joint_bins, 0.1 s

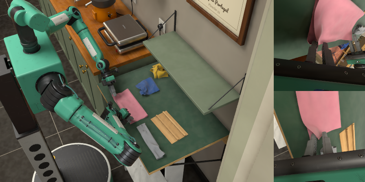R joints 45 48 -102 121 -8 -66 11, 443 -157 33, 66 14 -74, 74 -1 67, 14. L joints 72 41 -124 105 -75 11 -133, 439 77 34, -1 -70 -71, 18 -70 69, 14. Torso joints 765. Base. Camera 25 -1251 1504, 28 63 -72, 89 -45 -5

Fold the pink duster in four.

128 130 128 132 128 126 127 32 128 131 129 130 129 130 126 32 128 128 128 128
